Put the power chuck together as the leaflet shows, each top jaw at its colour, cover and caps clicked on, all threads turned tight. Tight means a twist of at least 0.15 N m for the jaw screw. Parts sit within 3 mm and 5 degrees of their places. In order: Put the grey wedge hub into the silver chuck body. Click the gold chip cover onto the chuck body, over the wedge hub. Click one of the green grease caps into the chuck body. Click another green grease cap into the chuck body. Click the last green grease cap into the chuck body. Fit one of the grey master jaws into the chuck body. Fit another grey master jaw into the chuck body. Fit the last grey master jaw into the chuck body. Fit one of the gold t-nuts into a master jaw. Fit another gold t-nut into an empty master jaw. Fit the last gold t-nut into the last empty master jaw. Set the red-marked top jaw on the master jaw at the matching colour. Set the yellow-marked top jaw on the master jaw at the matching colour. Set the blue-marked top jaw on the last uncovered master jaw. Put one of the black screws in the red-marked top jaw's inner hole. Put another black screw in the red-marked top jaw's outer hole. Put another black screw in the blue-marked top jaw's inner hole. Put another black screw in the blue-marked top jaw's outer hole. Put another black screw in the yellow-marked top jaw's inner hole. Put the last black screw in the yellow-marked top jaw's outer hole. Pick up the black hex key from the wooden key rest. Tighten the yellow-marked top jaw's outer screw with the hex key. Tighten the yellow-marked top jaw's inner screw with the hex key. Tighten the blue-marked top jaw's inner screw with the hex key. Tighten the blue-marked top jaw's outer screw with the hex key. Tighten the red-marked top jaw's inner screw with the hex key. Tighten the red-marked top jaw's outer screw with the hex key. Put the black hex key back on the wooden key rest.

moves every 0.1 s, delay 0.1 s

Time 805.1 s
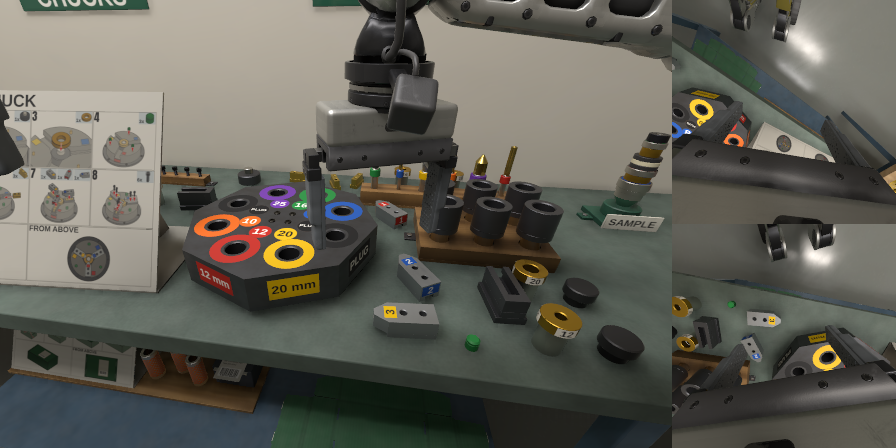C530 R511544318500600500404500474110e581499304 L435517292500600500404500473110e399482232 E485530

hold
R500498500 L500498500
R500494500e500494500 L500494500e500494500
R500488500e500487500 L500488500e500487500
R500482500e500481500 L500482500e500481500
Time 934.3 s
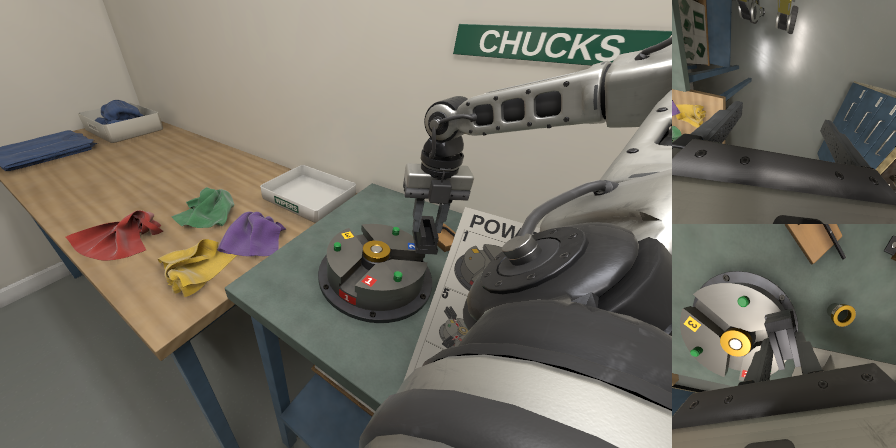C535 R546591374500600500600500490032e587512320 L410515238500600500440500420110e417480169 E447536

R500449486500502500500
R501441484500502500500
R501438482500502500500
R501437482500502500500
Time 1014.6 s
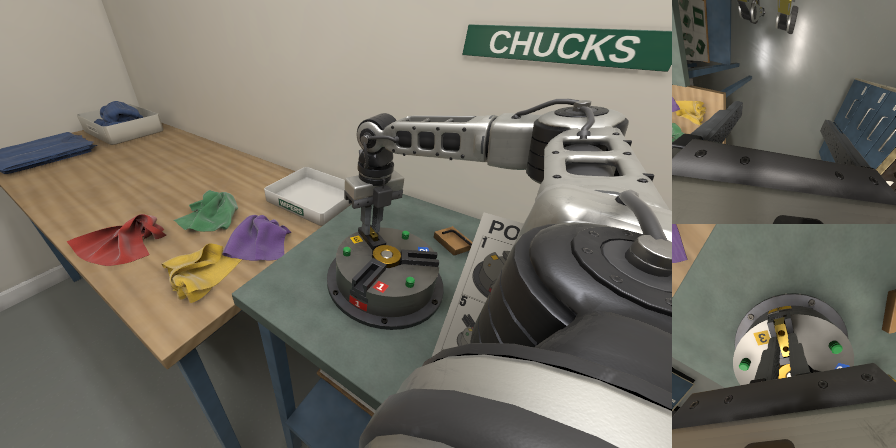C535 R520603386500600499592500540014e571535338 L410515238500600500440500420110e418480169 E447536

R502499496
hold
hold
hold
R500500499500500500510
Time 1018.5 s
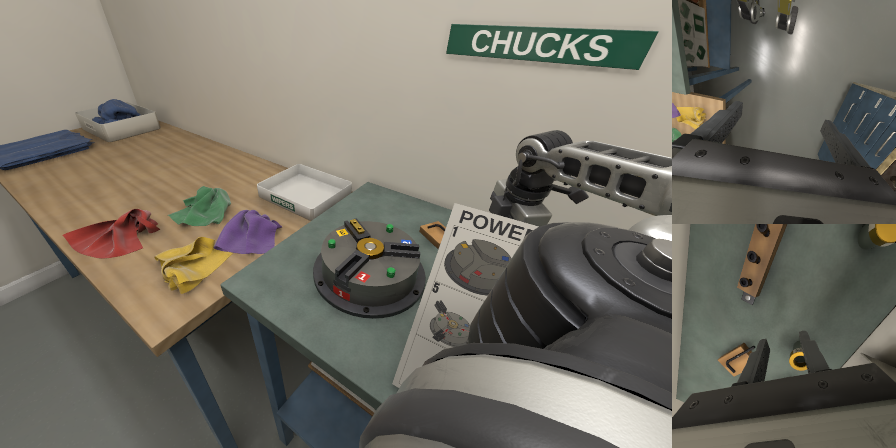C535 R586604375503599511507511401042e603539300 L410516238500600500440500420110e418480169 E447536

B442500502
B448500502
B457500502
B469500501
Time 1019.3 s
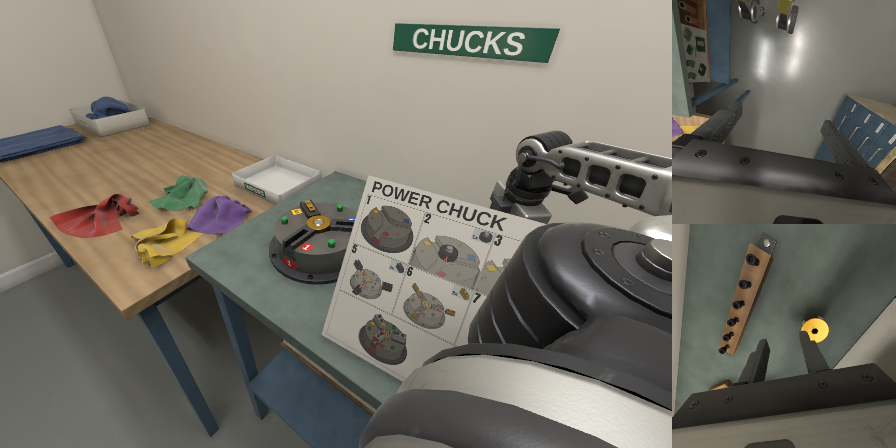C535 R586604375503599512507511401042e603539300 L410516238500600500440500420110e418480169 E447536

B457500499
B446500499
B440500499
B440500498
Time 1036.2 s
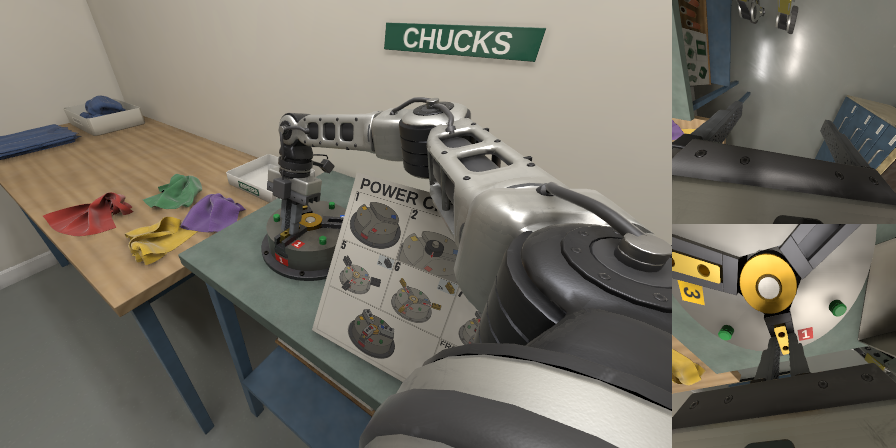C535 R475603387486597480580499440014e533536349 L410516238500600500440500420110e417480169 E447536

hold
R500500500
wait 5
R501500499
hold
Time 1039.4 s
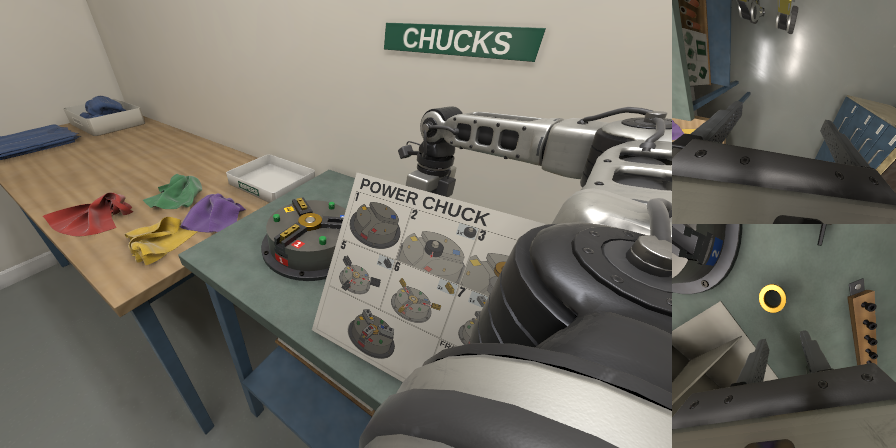C535 R548600389498600494571506570045e583535329 L410516238500600500440500420110e417480169 E447536

hold
hold
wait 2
B496500500
B486500500
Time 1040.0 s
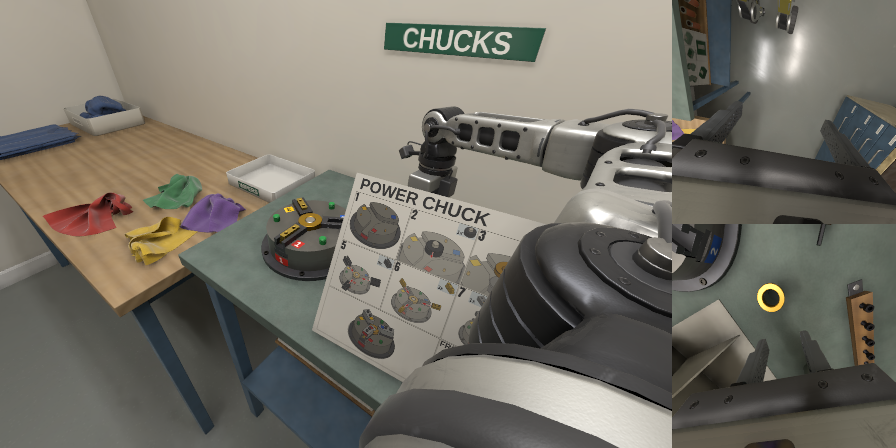C535 R549600389498600494571506571045e584536329 L410516238500600500440500420110e418480169 E447536

B472500501
B458500502
B447500502
B441500502
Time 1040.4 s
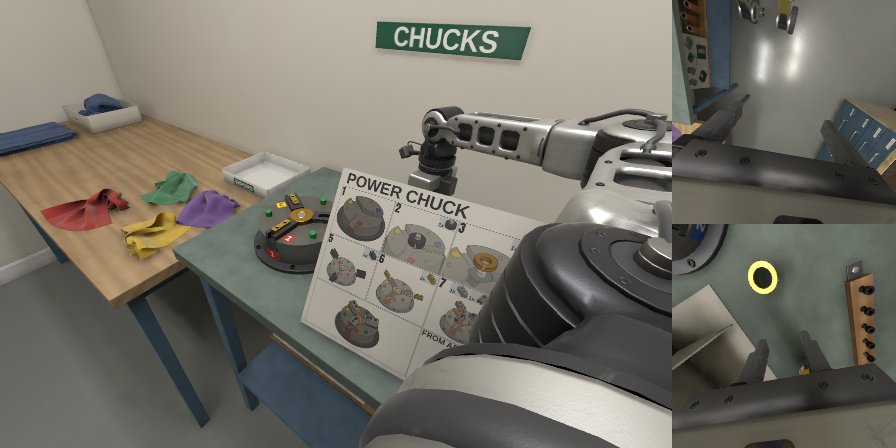C535 R549600389498600494571506570045e584536329 L410516238500600500440500420110e418480169 E447536

B440500502
B443500502
B450500502
B460500501
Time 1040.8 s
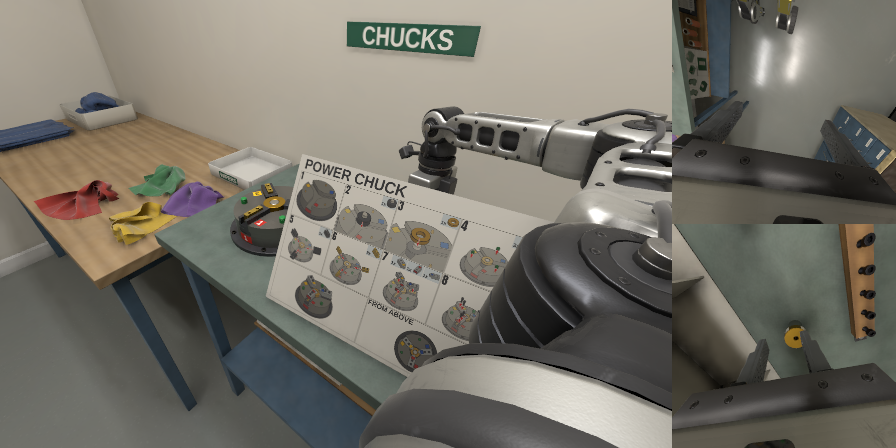C535 R548600389498600494571506570045e583536329 L410516238500600500440500420110e417480169 E447536

B474500501
B488500500
R498501501 B492500500
B482500500
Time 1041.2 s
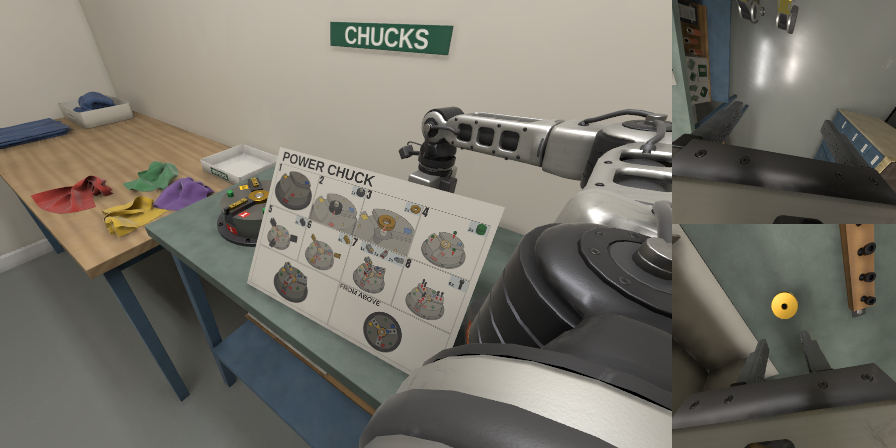C535 R548600389497600494571506571045e583536330 L410516238500600500440500420110e417480169 E447536

B467500499
B453500499
B444500498
B440500499
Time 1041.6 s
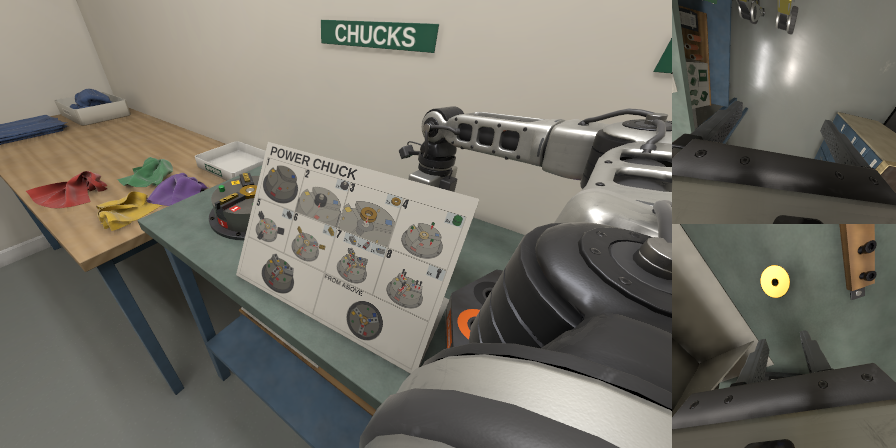C535 R549600389498600494571506570045e583536329 L410516238500600500440500420110e417480169 E447536

B441500499
B446500499
B455500498
B468500499
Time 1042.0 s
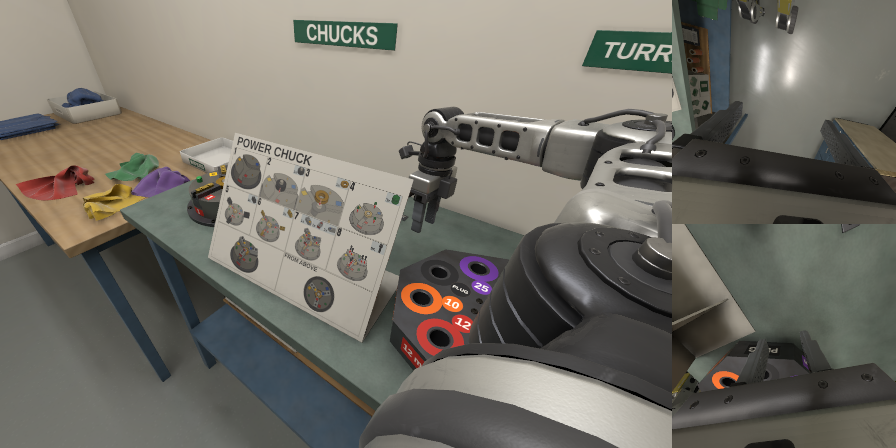C535 R548600389497600494571506570045e583536329 L410516238500600500440500420110e417480169 E447536

B483500500
hold
hold
hold
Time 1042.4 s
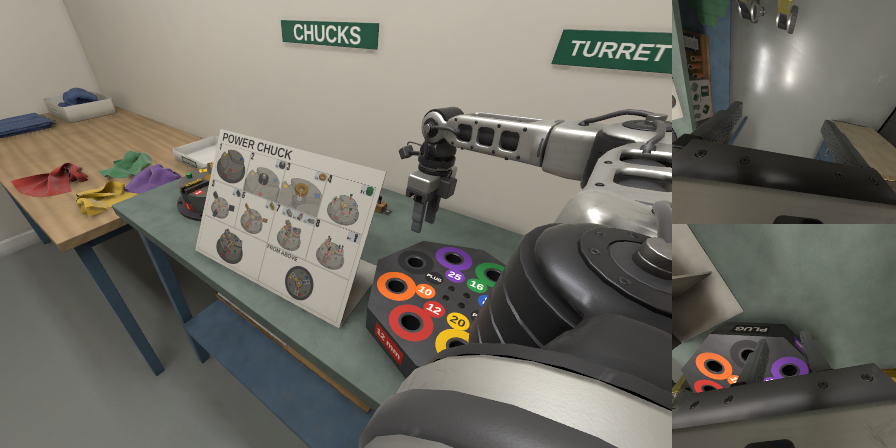C535 R548600389497600494571506571045e583536329 L410516238500600500440500420110e417480169 E447536

hold
hold
hold
hold
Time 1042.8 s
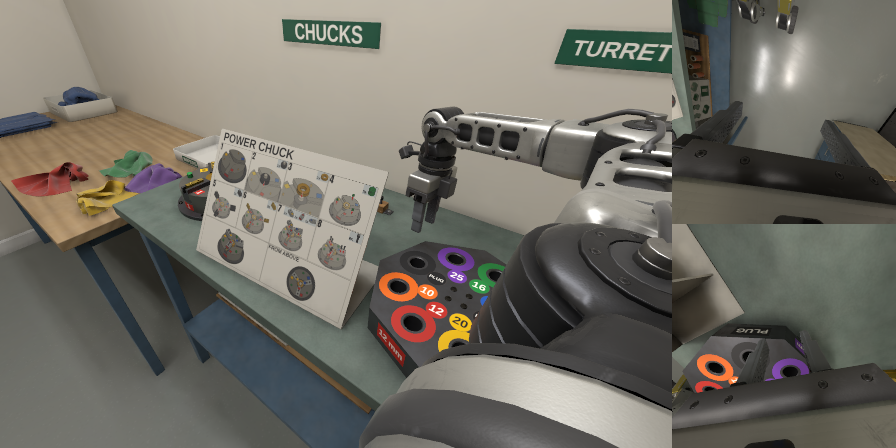C535 R548600389498600494571506570045e583536329 L410516238500600500440500420110e417480169 E447536

R510500501501494500500
R522500501501487500500
R538500502502479499500
R549500504503472498500
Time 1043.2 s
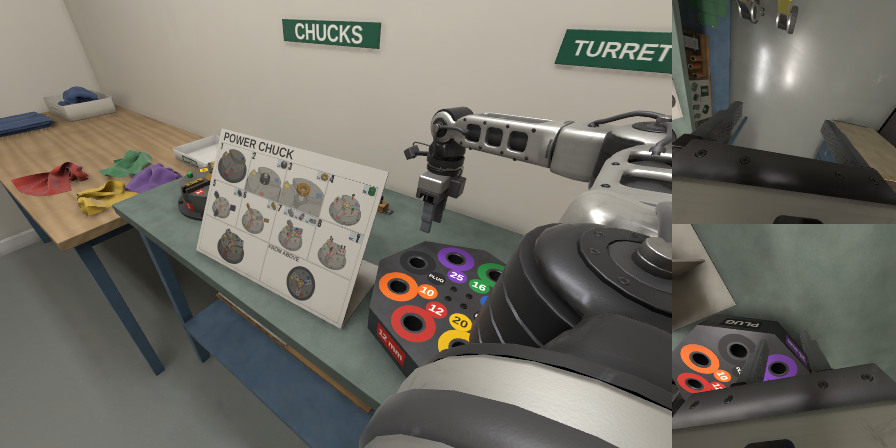C535 R555600389498600495561505579045e585536328 L410516238500600500440500420110e417480169 E447536

R558500504503468498500
R561500503502465498500
R563500502502464497500e511502485
R563500501502464497500e509505487
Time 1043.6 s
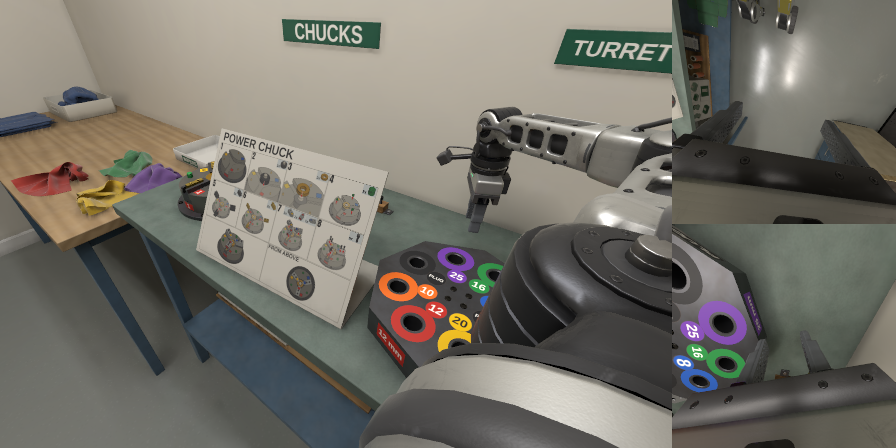C535 R580600391503600499518500598045e590535322 L410516238500600500440500420110e417480169 E447536

R562500500502464496500
R561500500501465496500
R558500499501467495500
R551500499500470495500
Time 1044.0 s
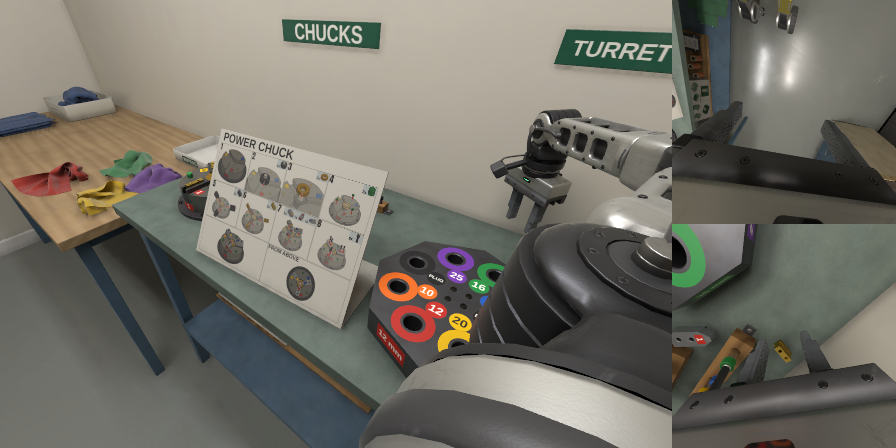C535 R606600391507600504467498594045e593537318 L410516238500600500440500420110e417480169 E447536

R538500499500477496500
R524500500500485498500
R512500500500493499500
hold
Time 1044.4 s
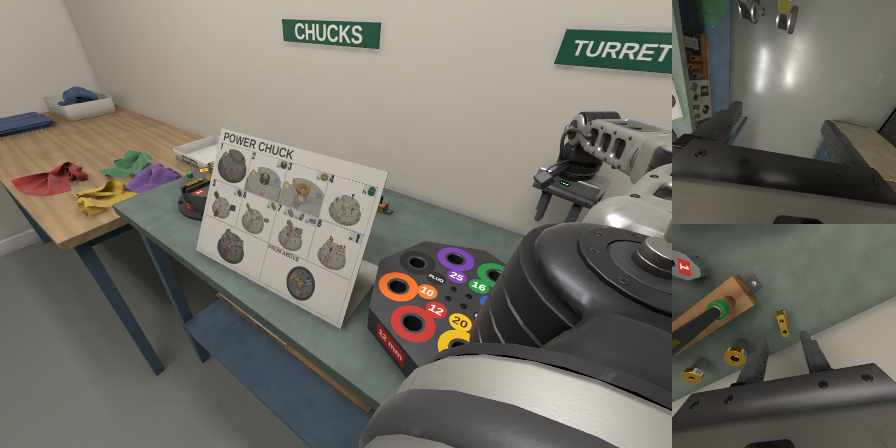C535 R621600391509599507441500581045e592537319 L410516238500600500440500420110e417480169 E447536

hold
hold
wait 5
R499500501
hold
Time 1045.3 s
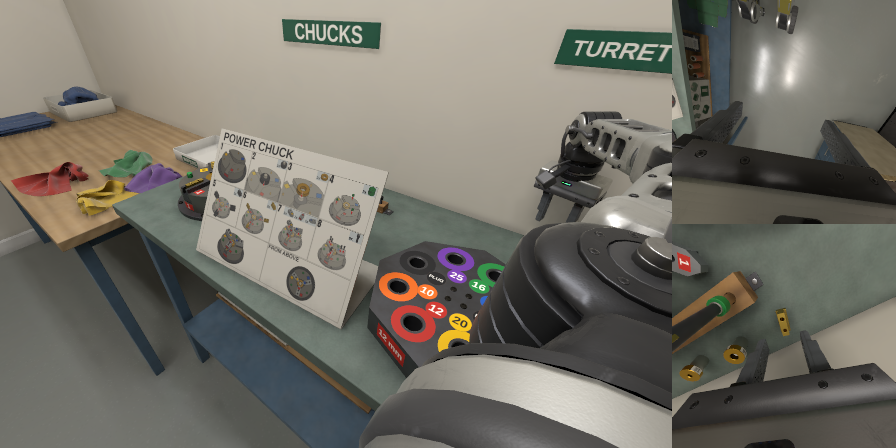C535 R621600391510599507441500580045e592537320 L410516238500600500440500420110e417480169 E447536

hold
hold
R500508500500499500496
R500517500500499500491
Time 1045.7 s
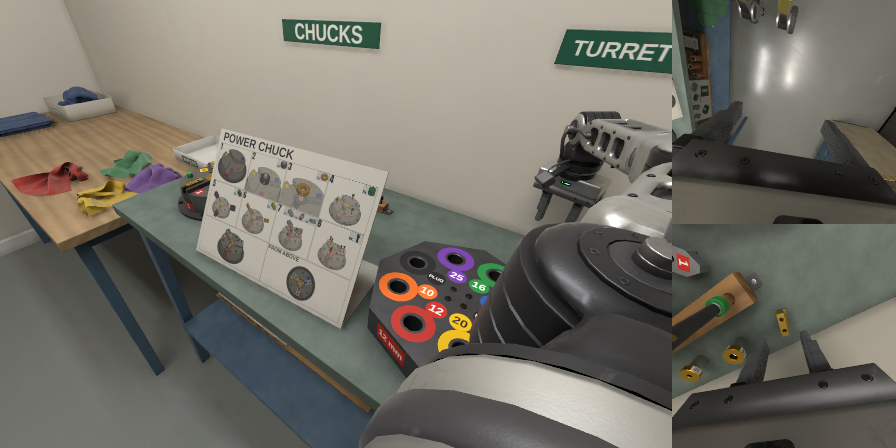C535 R621601391509599507441500580045e592537320 L410516238500600500440500420110e417480169 E447536

R501524499e498512502
R501527499500500500496e496512503
R501527500e494512505
R500525500e493508506
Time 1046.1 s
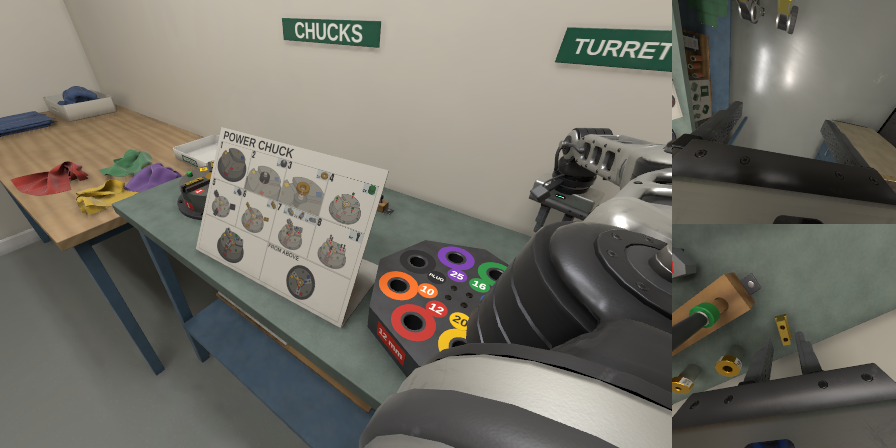C535 R621611391509599507440500580032e590542322 L410515238500600500440500420110e418480169 E447536

R500521500e494509505
R500514500e495507503
R500507500e497504501
R500502500
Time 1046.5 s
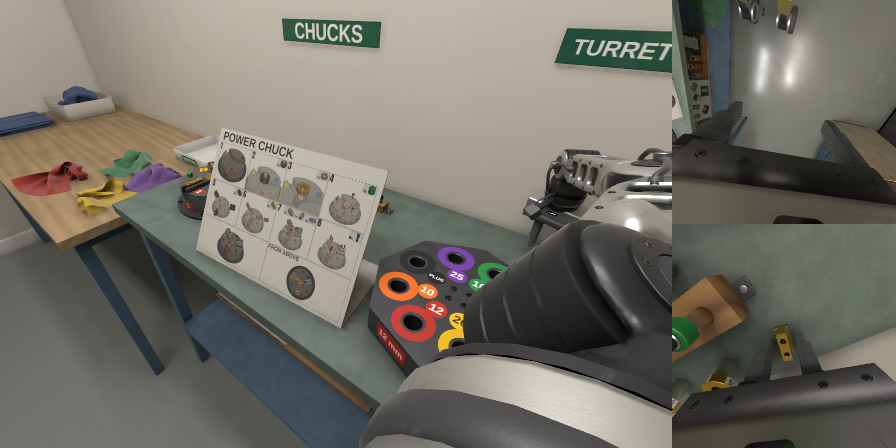C535 R621618391509599507440500580032e588544323 L410516238500600500440500420110e418480169 E447536

hold
R500500500500500500468
hold
hold
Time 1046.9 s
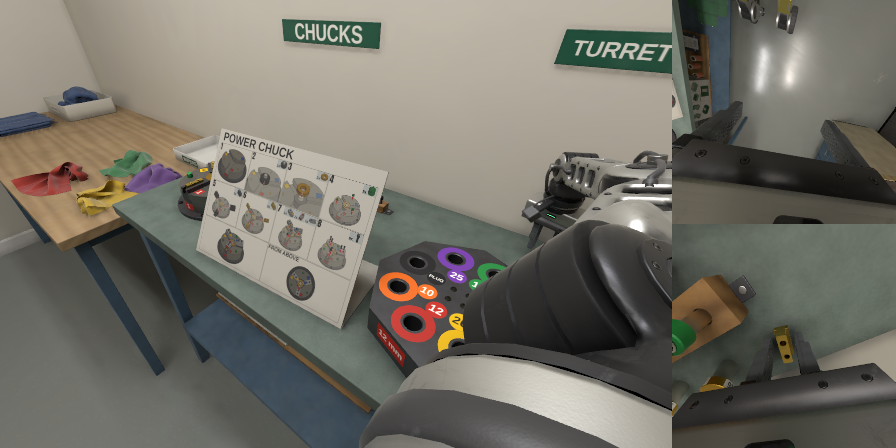C535 R621619391509599507440500580014e588545324 L410516238500600500440500420110e417480169 E447536

hold
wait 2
R499491500
R496482501500501500500
R481480504500504500500
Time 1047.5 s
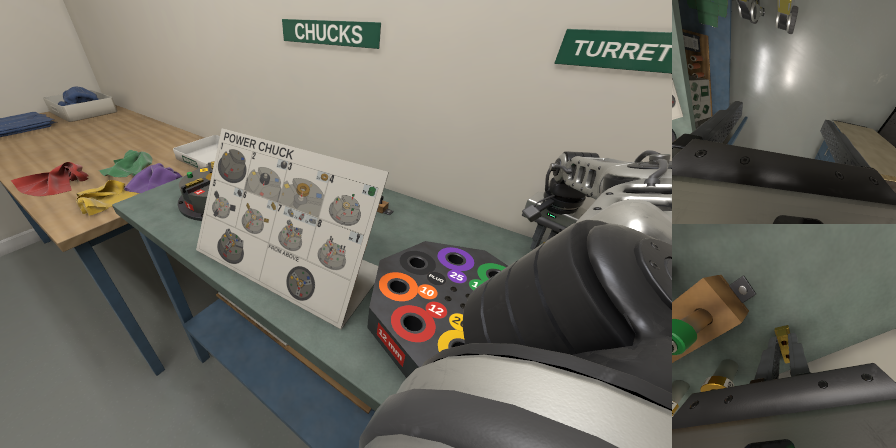C535 R621618390509599507440500580014e588544323 L410516238500600500440500420110e417480169 E447536

R464483508500508500500
R451486511500511500500
R445487512500512500500
R443487511500513501500e494497508
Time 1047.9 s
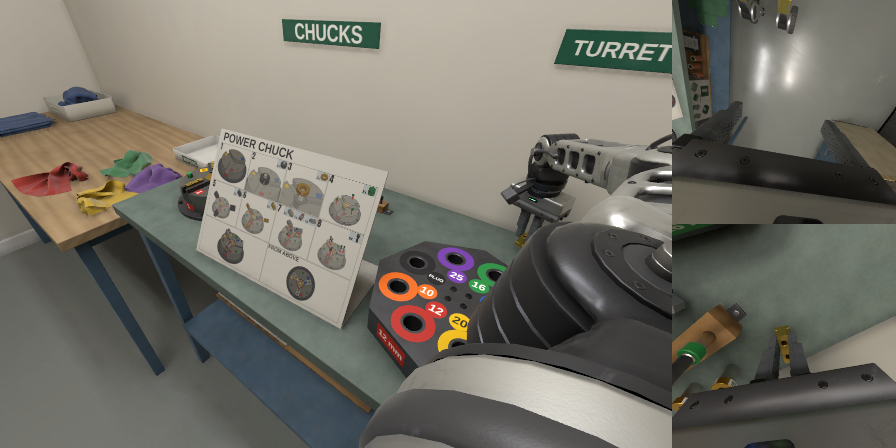C535 R608611393510599506449500586014e590539321 L410516238500600500440500420110e417480169 E447536

R444486510500513501500e492499509
R448486509500513501500
R454487507500511500500
R466490505500508500500
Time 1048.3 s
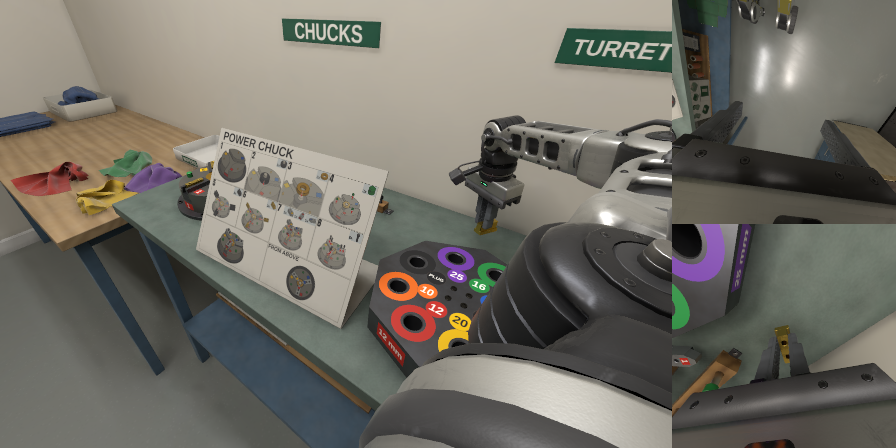C535 R584605398510599504466500594014e587537325 L410515238500600500440500420110e418480169 E447536

R478494503500505500500
R490497501
hold
hold
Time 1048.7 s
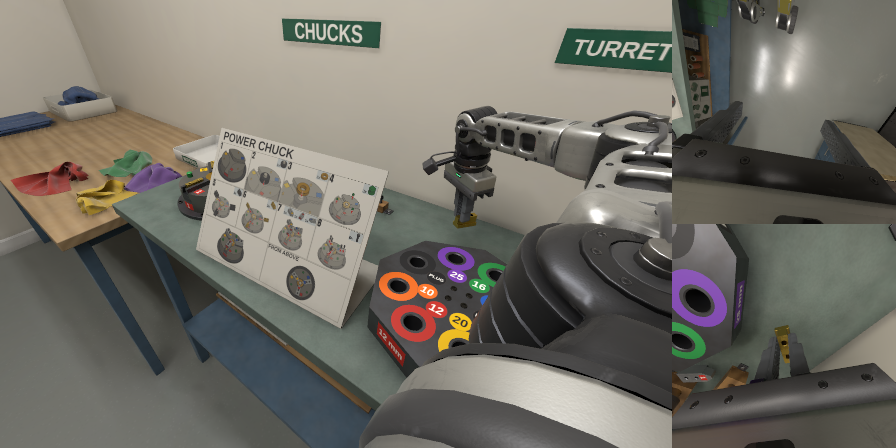C535 R573602399511599503474500596014e584536328 L410515238500600500440500420110e418480169 E447536

B501500500
B508500500
B522500500
B537500500
B549500501
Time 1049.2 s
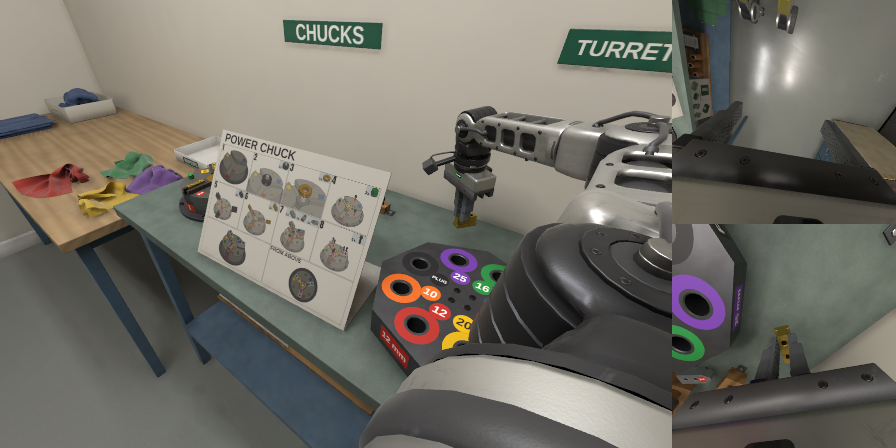C535 R573602399510599503473500596014e583536329 L410515238500600500440500420110e417480170 E447536

B556500501
B560500500
B559500500
B553500500
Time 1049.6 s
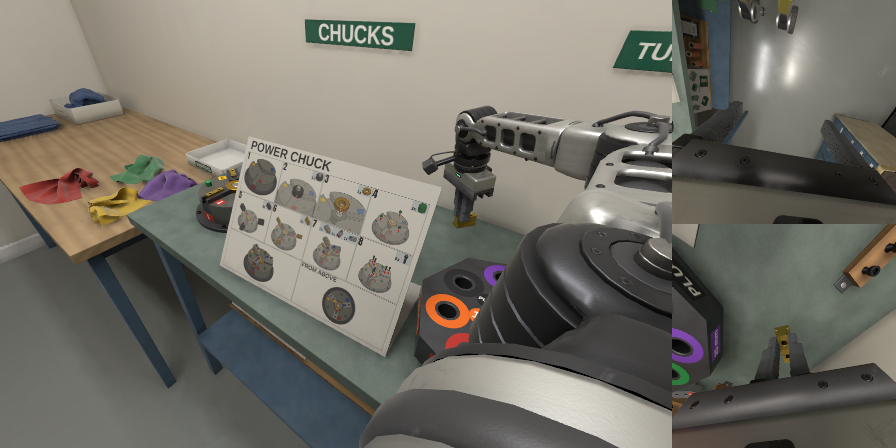C535 R573602399511599503473500596014e581536330 L410515238500600500440500420110e415480171 E447536

B543500501
B531500500
B516500500
B508500500
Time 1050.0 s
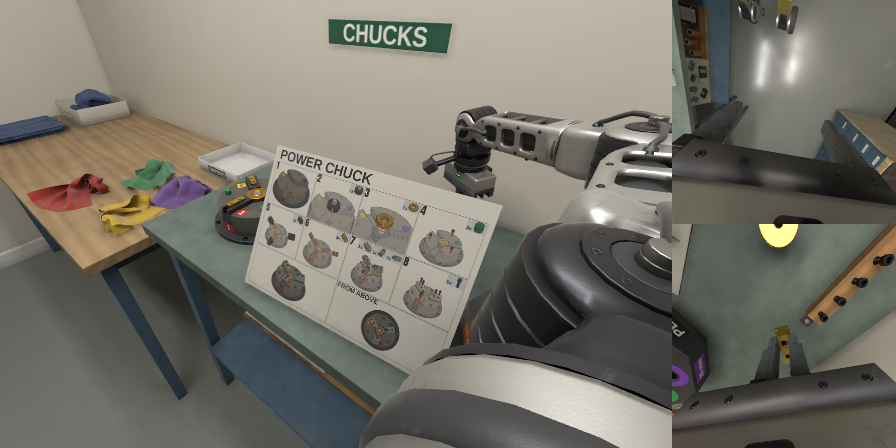C535 R574602399511599502473501596014e585536328 L410516238500600500440500420110e418480169 E447536

B514500500
B529500499
B544500499
B554500499
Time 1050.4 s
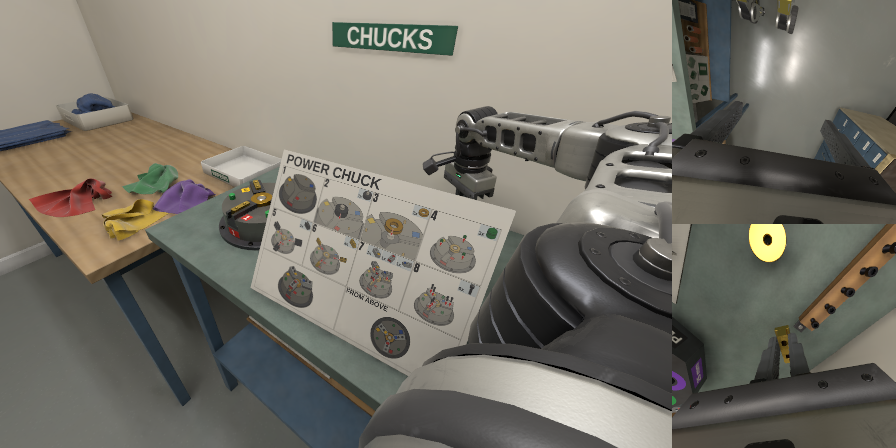C535 R573602399510599503473500596014e583536329 L410515238499600500440500420110e417480170 E447536

B559500499
R500499500500501500500 B560500498
B555500498
B546500499
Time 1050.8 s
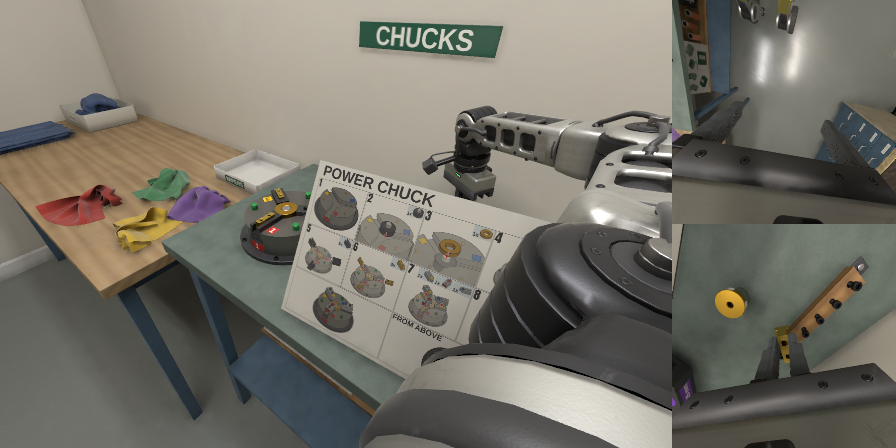C535 R573602399511599503474500597014e582536330 L410515238500600500440500420110e415480171 E447536

B534500499
B519500499
hold
hold
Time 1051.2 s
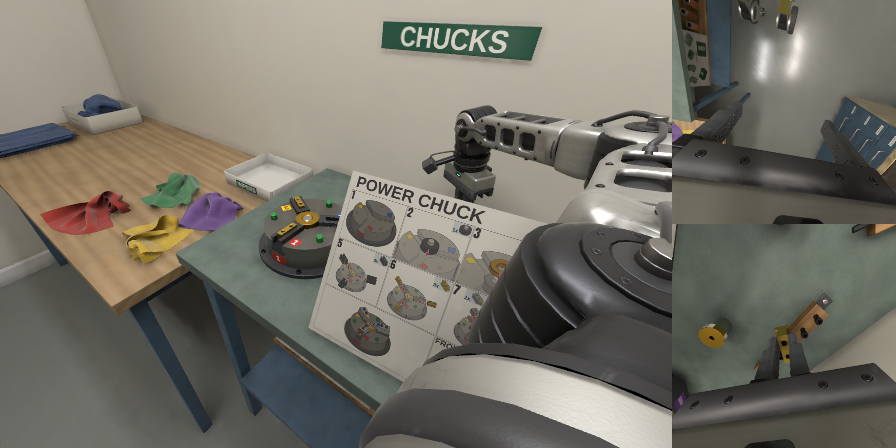C535 R574602399511599502474501597014e585536328 L410516238500600500440500420110e418480169 E447536

hold
hold
hold
hold
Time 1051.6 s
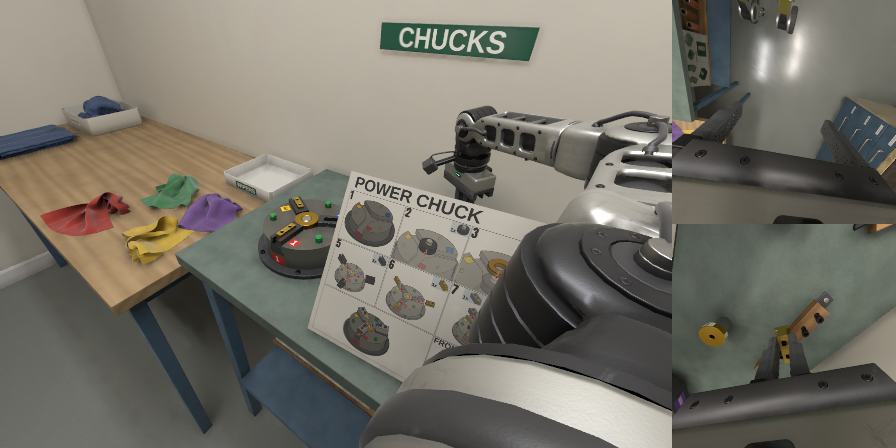C535 R573602399511599503474500597014e584536328 L410515238500600500440500420110e418480169 E447536

hold
hold
R500500500
hold
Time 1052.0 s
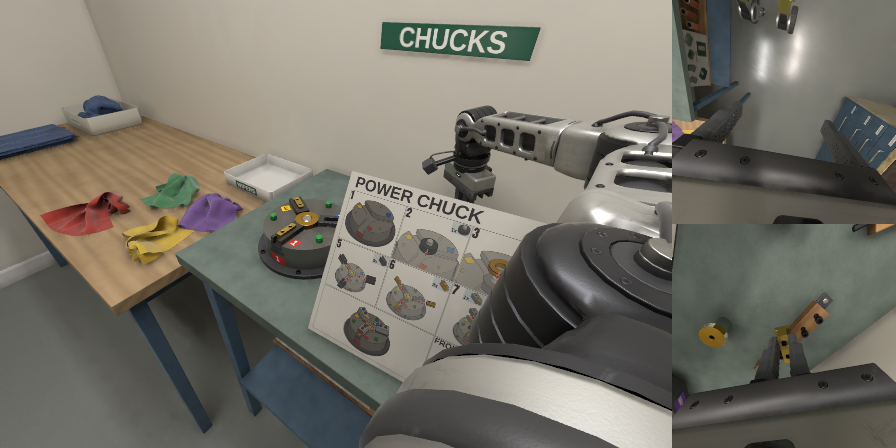C535 R573602399511599503474500597014e584536328 L410515238500600500440500420110e418480169 E447536

R496499500500501500500
R487498500500503500500
R473498501500505500500
R460498502500507500500
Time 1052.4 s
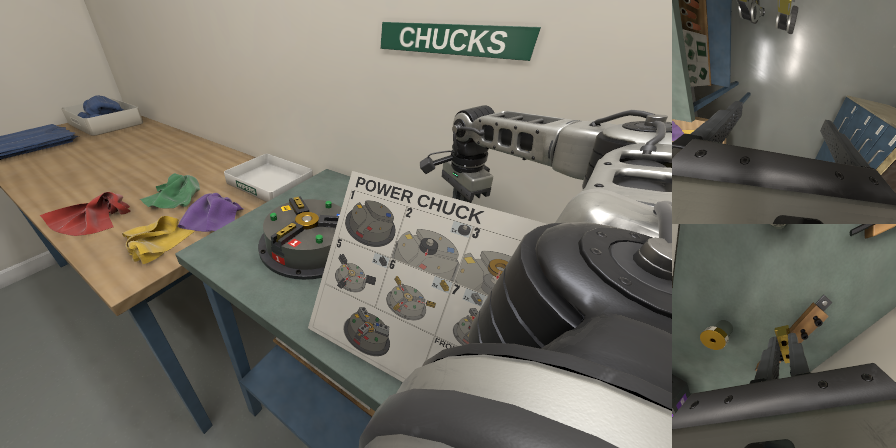C535 R571602399510599502476500597014e583536329 L410515238500600500440500420110e417480169 E447536

R450498502500509500500
R444498501500510500500
R441497500500511500500
R440497499500512500500
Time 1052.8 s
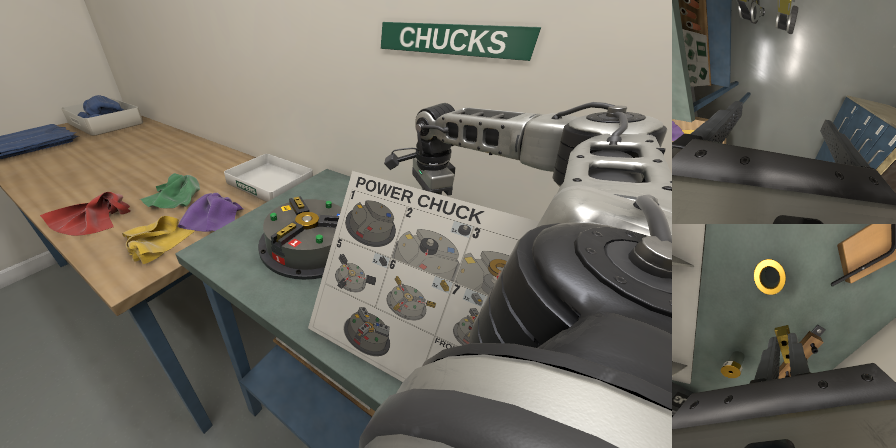C535 R551601400511599501488500599014e576535335 L410515238500600500440500420110e418480169 E447536

R441496498500512500500
R443493497500511500500
R452497497500509500500
R467508498501506500500
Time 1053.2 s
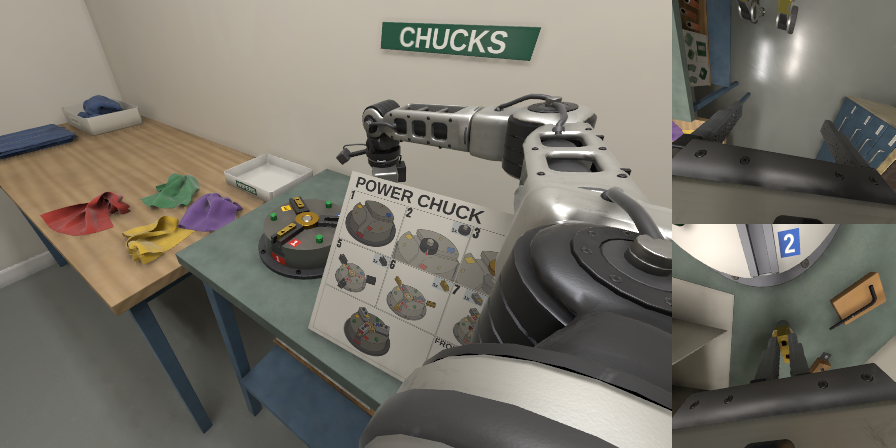C535 R526599399511599499506501600014e563534343 L410515238500600500440500420110e418480169 E447536

R480513500501503500500e483499506 Le500500500
R486509501500501500500
R489503501
hold
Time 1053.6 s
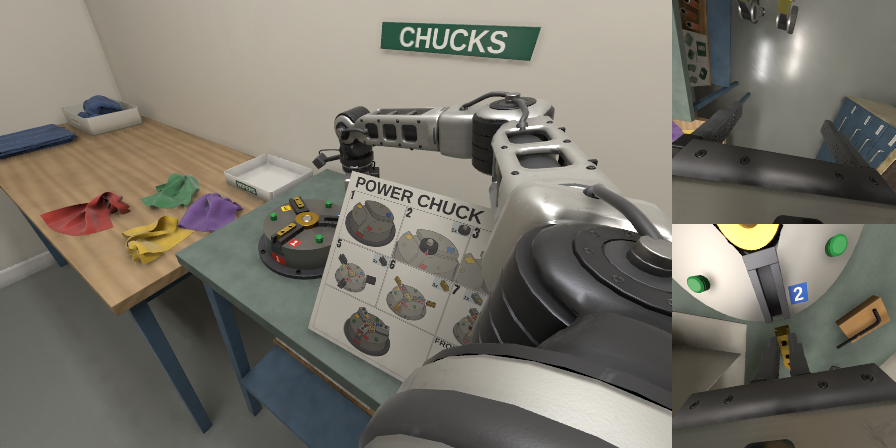C535 R515603398511599499511500599014e554534345 L410515238500600500440500420110e417480169 E447536

hold
hold
hold
hold
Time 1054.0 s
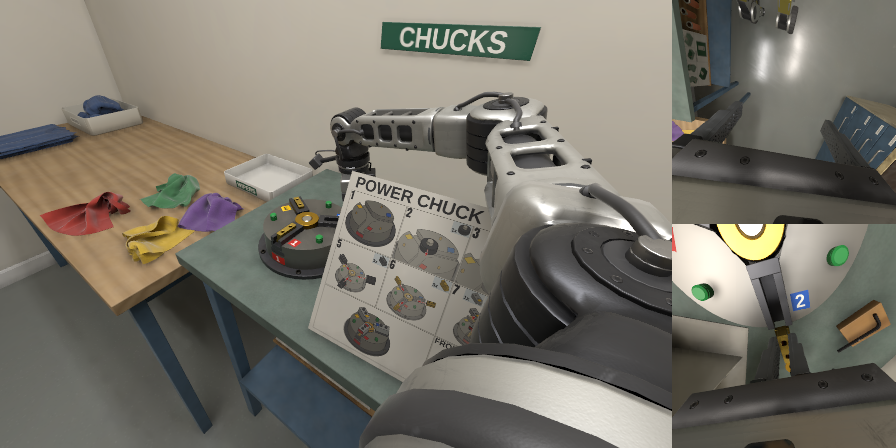C535 R514603398511599499511500599014e554534346 L410515238500600500440500420110e418480169 E447536

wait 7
R501499500
hold
R500499500
hold
hold
R498499500
R496499501500499499500
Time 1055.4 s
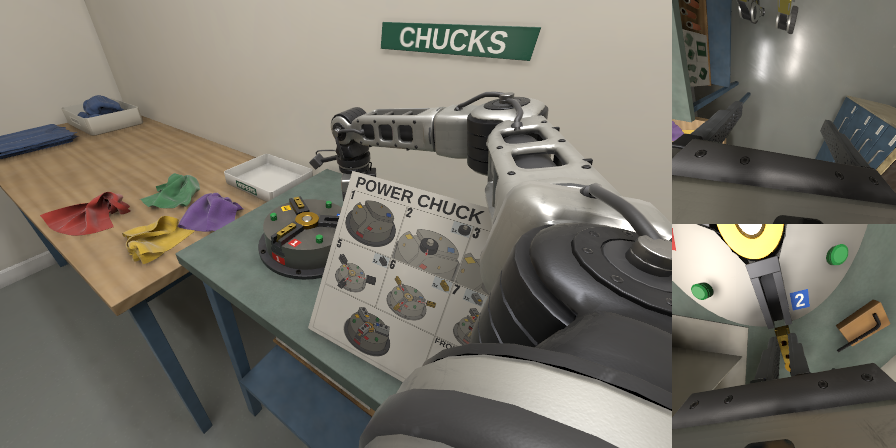C535 R514603398511599499511500599014e554534346 L410515238500600500440500420110e418480169 E447536

R495500501
R495500500
R496500500
R496500500
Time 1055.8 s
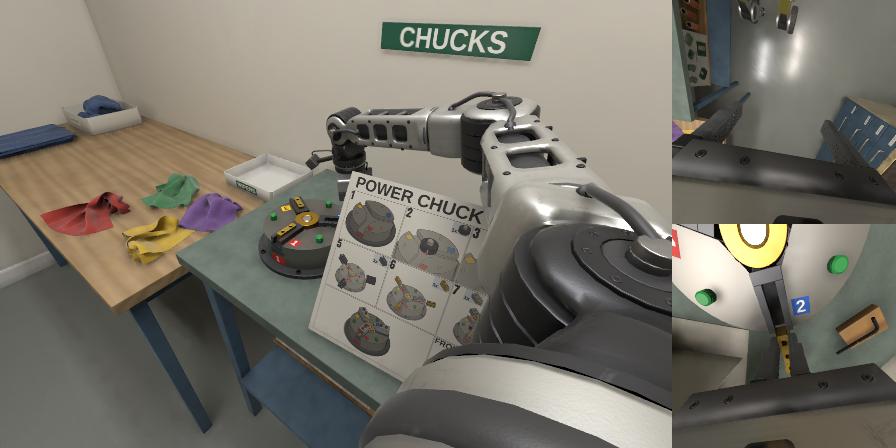C535 R512603399512599499510500599014e552534346 L410515238500600500440500420110e418480169 E447536

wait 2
R500499500
hold
R499499500
R495499501
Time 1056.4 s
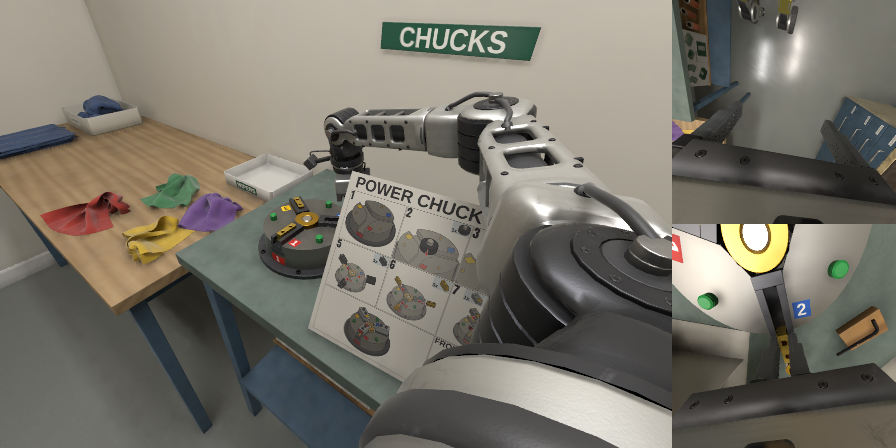C535 R511603399512599499510500599014e551534347 L410515238500600500440500420110e418480169 E447536

R489499501
R485499501
R483499501
R483499502
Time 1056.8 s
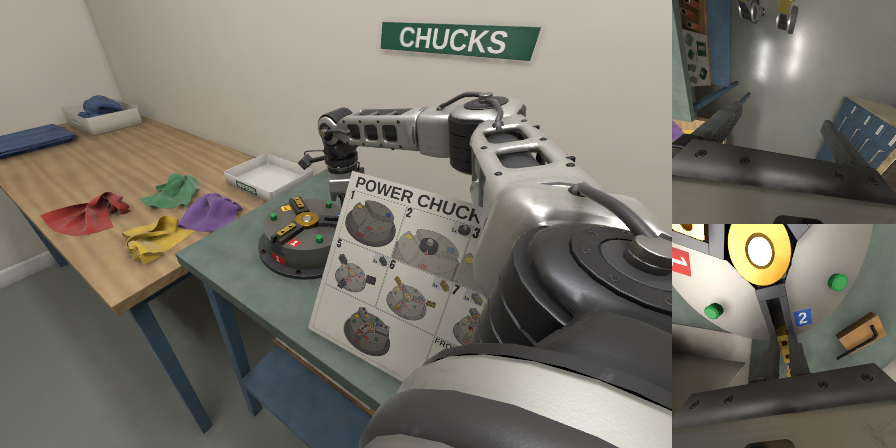C535 R506603399512599499510500599014e546535348 L410515238500600500440500420110e418480169 E447536

R483499502
R484499501
R486499501
R490499501
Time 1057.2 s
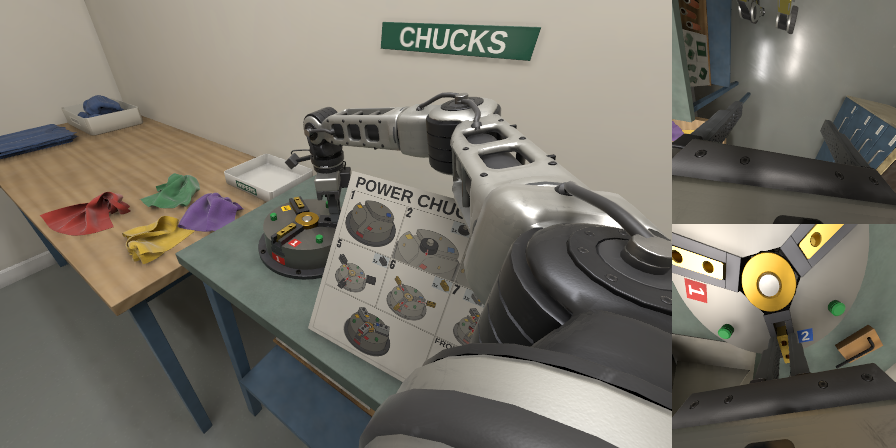C535 R500603400512599499510500599014e541535348 L410515238500600500440500420110e418480169 E447536

R493499500
R496499500
hold
hold
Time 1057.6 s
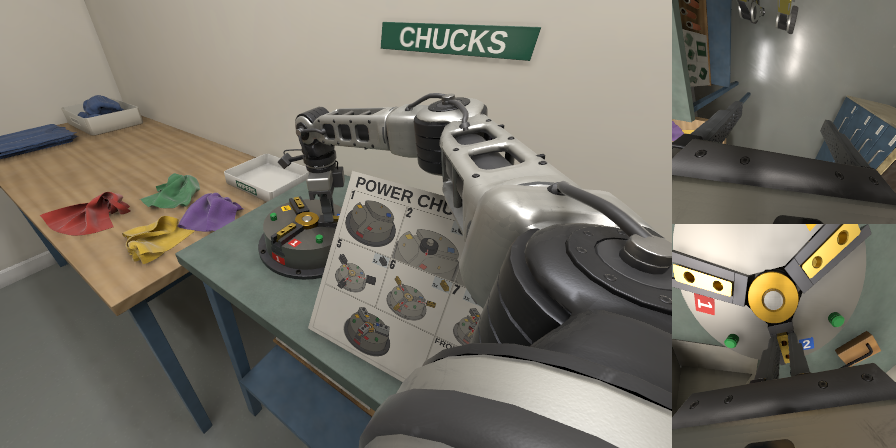C535 R497603400512599499510500599014e538535349 L410515238500600500440500420110e418480169 E447536

R500499500500500501510
R500499500500500501508
R500499499500500500500
hold
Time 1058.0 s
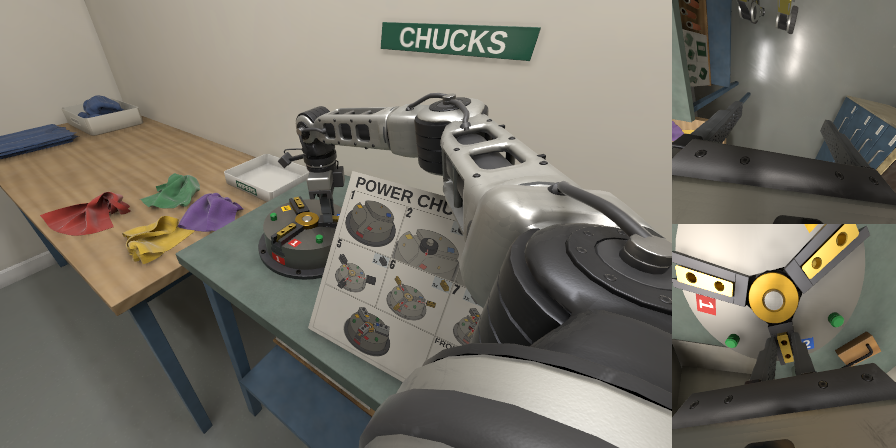C535 R496603400511599499510500599022e538535349 L410515238500600500440500420110e418480169 E447536

hold
hold
R500489500
R504480501500498500517
R522484506499487501500
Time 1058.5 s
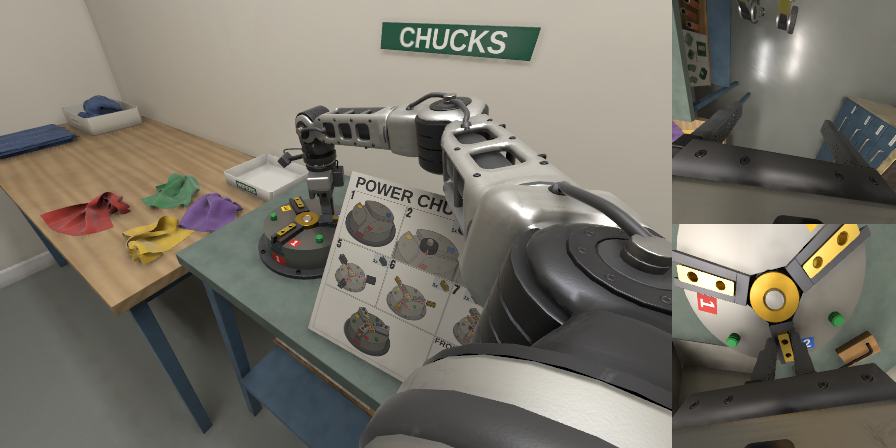C535 R497600400512599499510500599022e539534348 L410515238500600500440500420110e418480169 E447536

R542495511499475502524
R557502514499467502500
R562505514499464502507
R561506512500464502500
